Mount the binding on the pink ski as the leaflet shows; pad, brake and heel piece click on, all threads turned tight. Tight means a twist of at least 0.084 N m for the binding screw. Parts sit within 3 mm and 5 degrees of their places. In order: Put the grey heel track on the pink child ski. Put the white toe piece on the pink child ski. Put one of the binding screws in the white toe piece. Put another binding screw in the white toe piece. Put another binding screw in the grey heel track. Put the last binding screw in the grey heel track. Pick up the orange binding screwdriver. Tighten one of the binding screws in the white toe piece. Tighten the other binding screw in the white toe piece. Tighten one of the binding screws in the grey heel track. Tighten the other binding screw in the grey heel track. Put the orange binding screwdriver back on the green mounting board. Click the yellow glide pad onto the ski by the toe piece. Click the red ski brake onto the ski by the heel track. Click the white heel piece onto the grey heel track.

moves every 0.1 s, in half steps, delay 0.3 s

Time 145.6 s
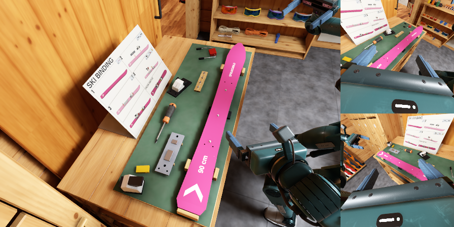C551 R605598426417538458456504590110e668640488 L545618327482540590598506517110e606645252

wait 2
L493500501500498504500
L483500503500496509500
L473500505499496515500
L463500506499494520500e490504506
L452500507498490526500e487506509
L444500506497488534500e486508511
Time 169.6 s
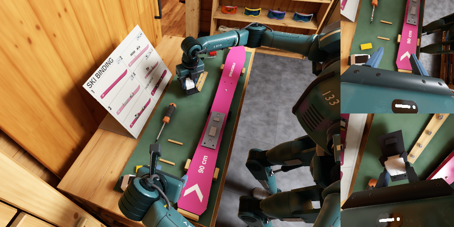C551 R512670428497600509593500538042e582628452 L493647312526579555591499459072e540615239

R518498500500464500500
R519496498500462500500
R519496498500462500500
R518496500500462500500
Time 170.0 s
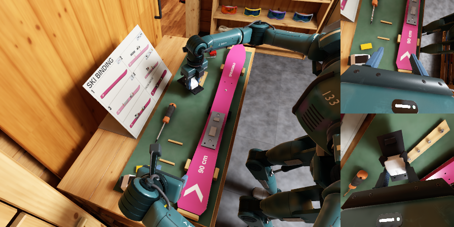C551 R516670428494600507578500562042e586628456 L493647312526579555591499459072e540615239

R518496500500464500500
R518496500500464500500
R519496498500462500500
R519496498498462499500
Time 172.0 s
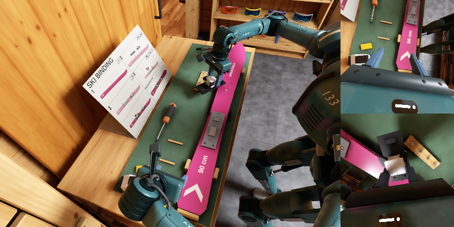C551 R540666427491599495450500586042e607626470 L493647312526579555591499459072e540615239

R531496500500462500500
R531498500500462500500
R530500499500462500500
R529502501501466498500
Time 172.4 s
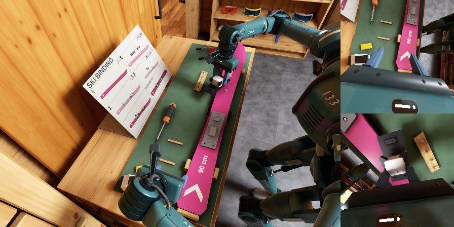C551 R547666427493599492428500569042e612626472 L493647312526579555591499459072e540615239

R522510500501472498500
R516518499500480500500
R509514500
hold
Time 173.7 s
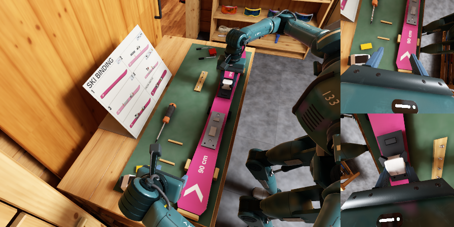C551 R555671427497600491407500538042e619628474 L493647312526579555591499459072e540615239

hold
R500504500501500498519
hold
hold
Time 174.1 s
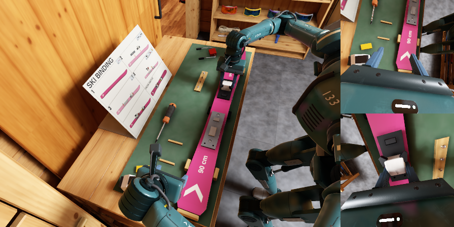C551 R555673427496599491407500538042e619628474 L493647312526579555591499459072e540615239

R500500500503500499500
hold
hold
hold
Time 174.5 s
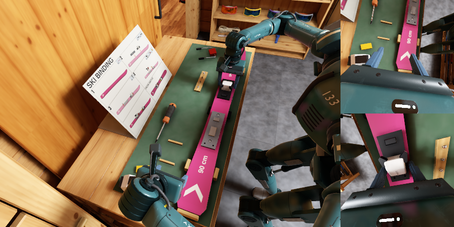C551 R555673427496600491407500538061e619629474 L493647312526579555591499459072e540615239

R502484501
R501464503
R494446513
R483436525501500498461
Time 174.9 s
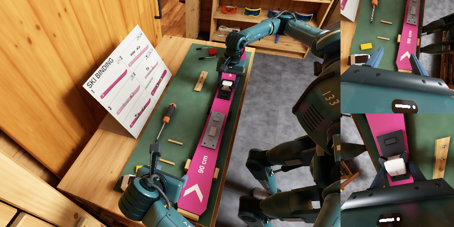C551 R555673427497600492407500537061e619629473 L493647312526579555591499459072e540615239

R466448546504500497500
R452468565505500498500
R443488579505500498500
R440498584506500496500
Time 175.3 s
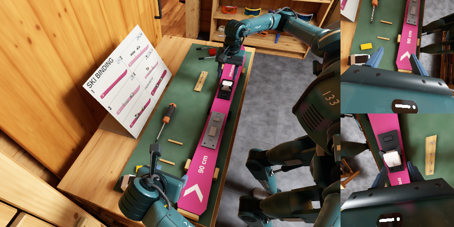C551 R553661431497600492407500537051e617625474 L493647312526579555591499459072e540615239

R441512583506500496500
R444526577507500499500
R461552556507500499500
R477572533
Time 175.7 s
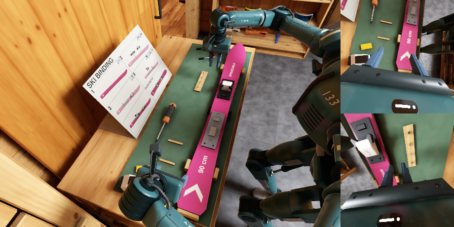C551 R541659448500600496407501537022e612623472 L493647312526579555591499459072e540615239

R490568515
R497548505
R500524500
R500508500
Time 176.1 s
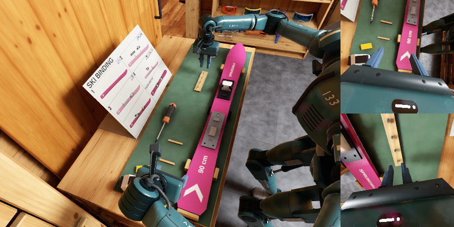C551 R533670458501600499407501538022e606625470 L493647312526579555591499459072e540615239

hold
hold
R500508500
R499518497
R498524499
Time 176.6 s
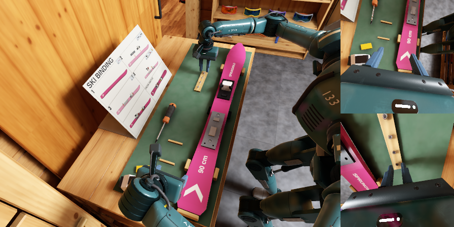C551 R533675459500600499407501538022e607628469 L493647312526579555591499459072e540615239

R500520500
R500512500
hold
hold
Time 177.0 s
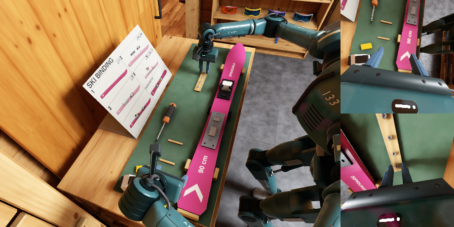C551 R533678458500600499407501538022e607629469 L493647312526579555591499459072e540615239

R500500500502500501494
hold
R500500500500500500494
hold
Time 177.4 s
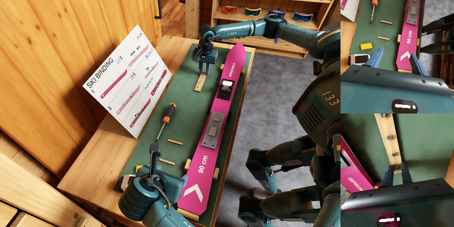C551 R533680458500600499407501538022e607629469 L493647312526579555591499459072e540615239

R500498500500500500496
hold
R500500500500500500497
hold
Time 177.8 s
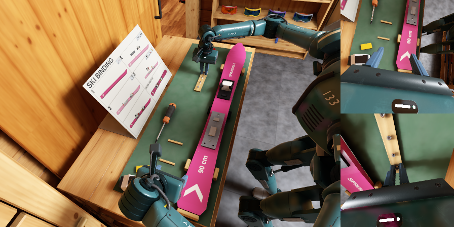C551 R533680458500600500407500538011e607629469 L493647312526579555591499459072e540615239

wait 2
R500484500
R504466496
R520456478
R541458458
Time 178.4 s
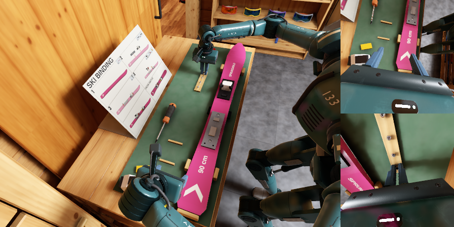C551 R533679458500600500407500538008e607629469 L493647312526579555591499459072e540615239

R558468442e537484516
R564478434
R566484430
R563490435
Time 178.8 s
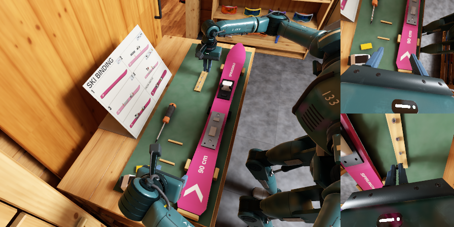C551 R537671454500600500407500538008e610627471 L493647312526579555591499459072e540615239

R545500455
R527510473
R511510487
hold
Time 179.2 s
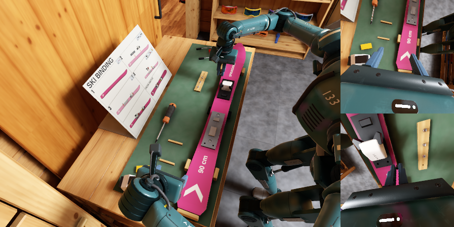C551 R551668440499600500407499538008e617625474 L493647312526579555591499459072e540615239

hold
R502506501498500499500
R502512501
R500516500
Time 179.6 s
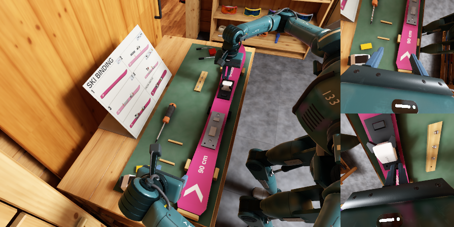C551 R554669436500600500407500538008e619626474 L493647312526579555591499459072e540615239

R500514500
R500508500
hold
hold
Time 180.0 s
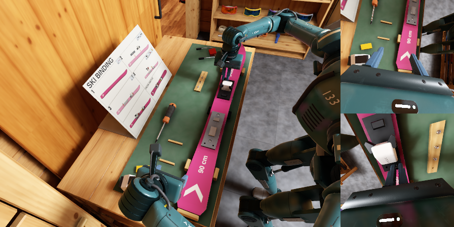C551 R555671436500600499407500538008e619626474 L493647312526579555591499459072e540615239

R500504500
R500506500500500500514
hold
hold
hold
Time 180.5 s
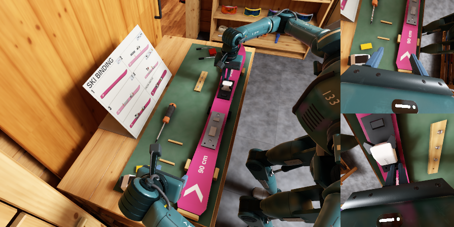C551 R555672436500600499407500538008e619627474 L493647312526579555591499459072e540615239

hold
hold
R497486501
R488474505
R463478520
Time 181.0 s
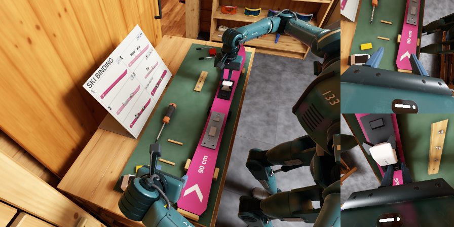C551 R555673436500600499407501538022e619627474 L493647312526579555591499459072e540615239

R440490535
R431502540
R435508537
R435514537
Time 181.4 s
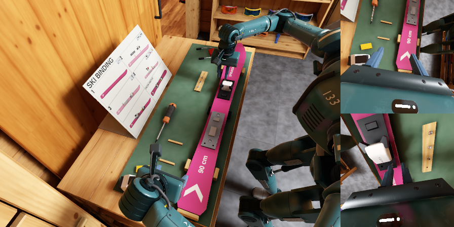C551 R549669439500600499407501538022e617626473 L493647312526579555591499459072e540615239

R434518539
R451524527
R472524515
R490516506
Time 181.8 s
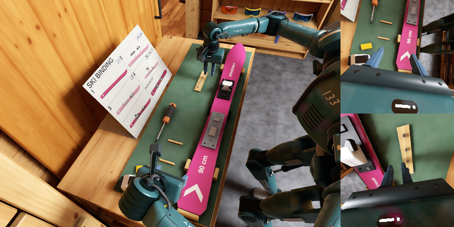C551 R535671447501600499407501538022e607627470 L493647312526579555591499459072e540615239

hold
R500502500
hold
R500502500
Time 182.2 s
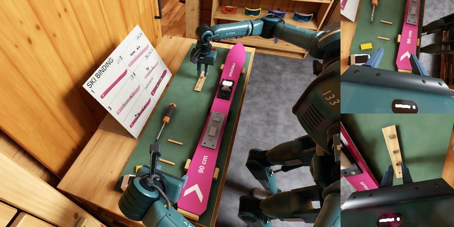C551 R530675450501600499407501538022e602628467 L493647312526579555591499459072e540615239

R498508499
R498518499
R500522500
R500520500
R500512500
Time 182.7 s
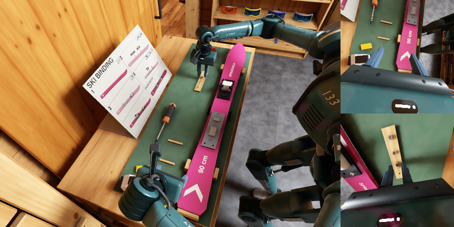C551 R529676450500600499407500538022e602628467 L493647312526579555591499459072e540615239

hold
hold
R501500498502500501494
hold
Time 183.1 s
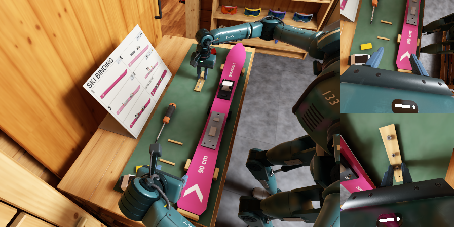C551 R529680450500600499407501538022e603630467 L493647312526579555591499459072e540615239

R500500500500500500494
R499500502500500500494
hold
R500500500500500500497
hold
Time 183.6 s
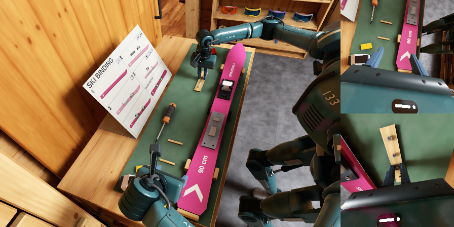C551 R530680450500600500407500538016e603630467 L493647312526579555591499459072e540615239

hold
hold
R500500500500500500497
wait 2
R500482500
R501462498
R510442494
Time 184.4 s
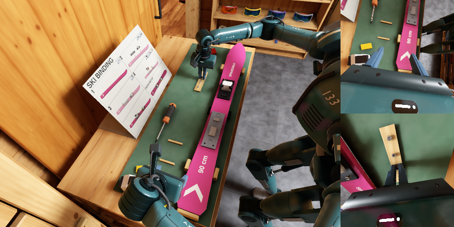C551 R530680450500600500407500538008e603630467 L493647312526579555591499459072e540615239

R524436487
R550444476
R573466460
R586486453
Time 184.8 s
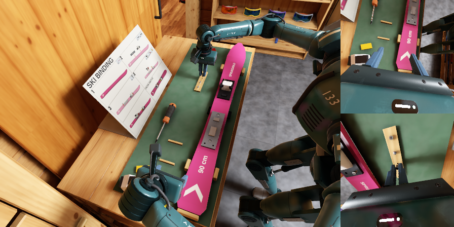C551 R530673449500600500407500538008e603627468 L493647312526579555591499459072e540615239

R591496451
R591506451498500499500
R582514456
R555524469e537502507
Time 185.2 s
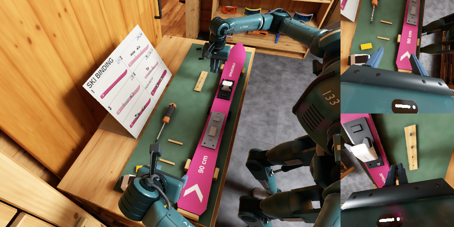C551 R544664442499600500407499538008e612625472 L493647312526579555591499459072e540615239

R528530485e517504502
R507520495e504504500
Re502502501
hold
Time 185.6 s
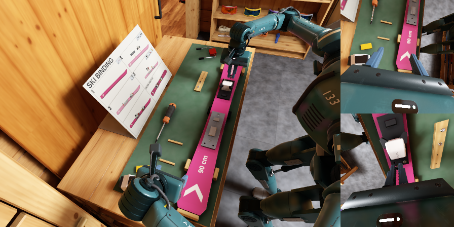C551 R561667434499600500407499538008e623625475 L493647312526579556591499459072e540614239

hold
R500506500
R499512502
R501514503
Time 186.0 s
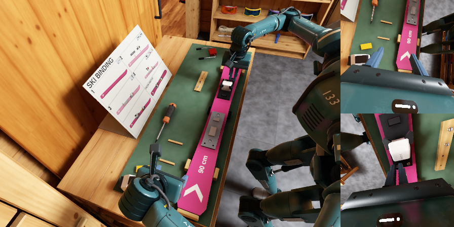C551 R562669433500600500407500538008e624625475 L493647312526579555591499459072e540615239

R502512501
R501508498
hold
hold
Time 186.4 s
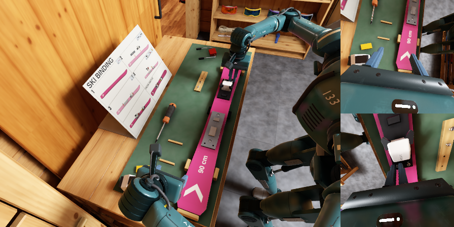C551 R562671433500600500407500538008e624626475 L493647312526579555591499459072e540615239

hold
R500502500
R500506500500500500514
hold
hold
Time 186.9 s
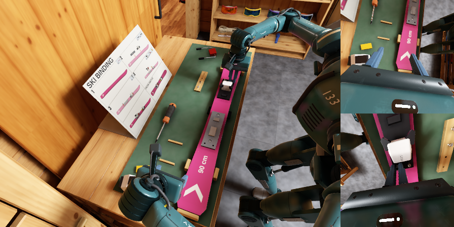C551 R562672433500600500407500538008e624626475 L493647312526579555591499459072e540615239

hold
hold
hold
R500484500
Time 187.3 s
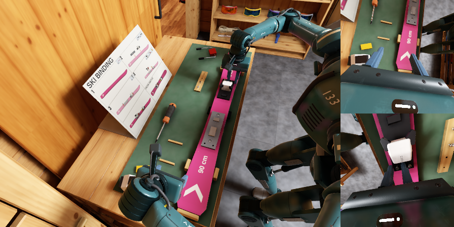C551 R562673433500600500407500538022e624627475 L493647312526579555591499459072e540615239

R497464501
R486444502
R470436503
R442450500
R417470501
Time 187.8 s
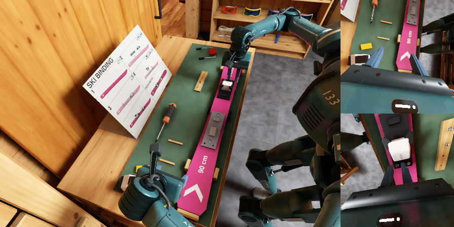C551 R562668433500600500407500538022e624626475 L493647312526579555591499459072e540615239

R403488503
R398500503
R398512503
R404526504
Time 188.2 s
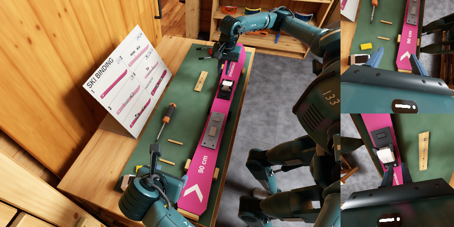C551 R548658434500600499407500538022e612623472 L493647312526579555591499459072e540615239

R429552503
R457572501
R481568502
R496548500
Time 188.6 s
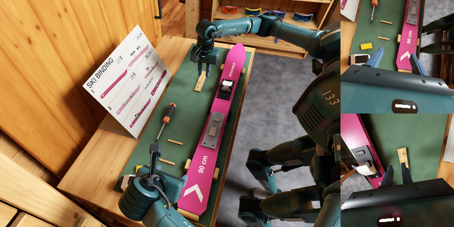C551 R527662434501600499407501538022e596623464 L493647312526579555591499459072e540615239

R502524501
R502510501
hold
hold
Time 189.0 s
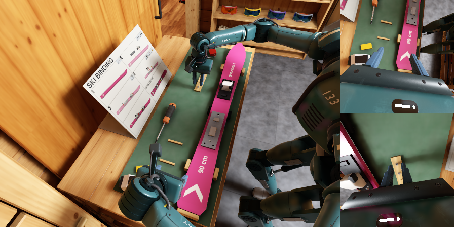C551 R523674434500600499407500538022e593628461 L493647312526579555591499459072e540615239

R500510500
R500518500
R500522500
R500520500
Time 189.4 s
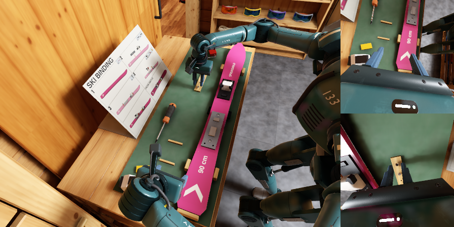C551 R523675434500600499407500538022e593629461 L493647312526579555591499459072e540615239

R500512500
hold
hold
R500500500501500498494
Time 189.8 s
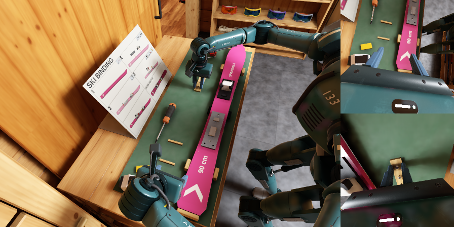C551 R523679434500600499407500538022e593631461 L493647312526579555591499459072e540615239

hold
R501500498500500500494
hold
R500500500500500500496
hold
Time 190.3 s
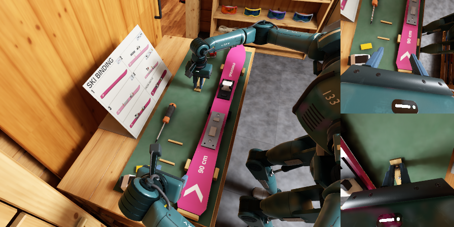C551 R523679434501600500407501538016e593631461 L493647312526579555591499459072e540615239

hold
hold
R500500500500500500497
hold
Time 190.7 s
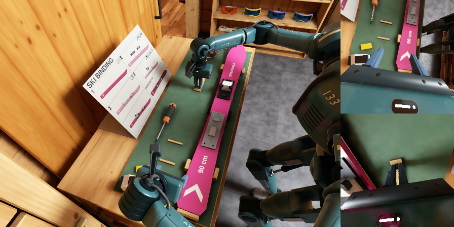C551 R523679434500600500407501538008e593631461 L493647312526579555591499459072e540615239

hold
R500484500
R499468497
R499454479
R499452457
R498462432
R497476416
